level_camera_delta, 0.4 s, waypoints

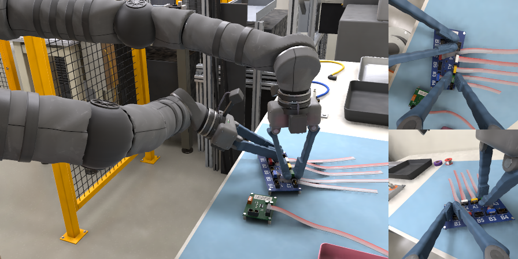R 176 476 826, 88 47 1, 1 0 -100, 0. L 197 476 741, 5 100 0, 100 -5 1, 6. Camera 505, -1 44 90, 100 3 0

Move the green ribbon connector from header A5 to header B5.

R497524498500500504500 L502493500500500500494
